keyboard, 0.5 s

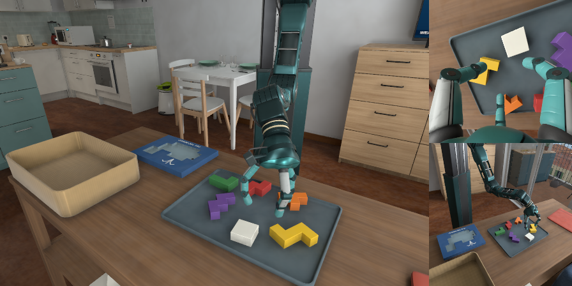R 124 390 512, -7 97 -22, -20 20 96, 85, tips 0 -37 153, 47 27 152, -54 31 153. Base. Camera 475, -1 42 91, 100 2 0

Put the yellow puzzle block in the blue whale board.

> d31 f20 s26 i11 e12 l5
